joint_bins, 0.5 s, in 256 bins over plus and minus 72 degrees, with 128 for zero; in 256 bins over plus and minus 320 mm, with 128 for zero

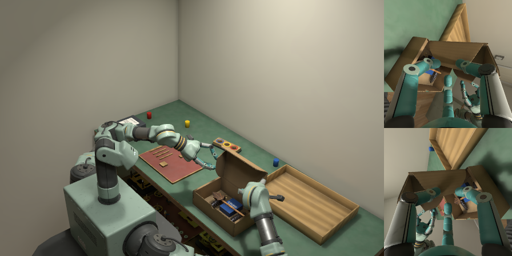R joints 63 46 -44 121 -141 84 29, 564 -130 979, 62 53 -57, -70 6 -71, 34, tips 0 -25 146, 22 13 147, -22 12 147. L joints 80 50 -69 121 -136 66 46, 565 109 979, 62 -54 -57, 69 5 72, 35, tips 0 26 146, 22 -13 146, -22 -13 147. Torso joints 252. Base. Camera -423 -902 2016, 56 65 -52, 77 -64 2

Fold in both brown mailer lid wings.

134 133 132 122 145 134 120 99 128 124 128 131 130 128 125 130 128 134 133 131 122 152 132 114 101 128 132 128 131 126 128 125 126 128 128 128 128 128
